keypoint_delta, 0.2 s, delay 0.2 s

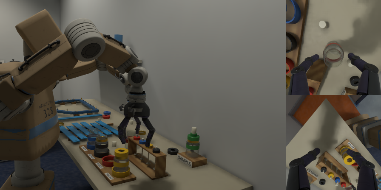R -12 336 902, 0 100 0, -96 0 26, 72, tips 0 -44 146, 0 44 146. L -41 446 1304, 0 100 0, 61 0 80, 78, tips 0 48 146, 0 -47 146. Base. Camera 527, 1 18 98, 100 -4 0

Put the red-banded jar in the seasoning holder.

R500500500t500500500i500500500 L499518500504500504498500497i500500500
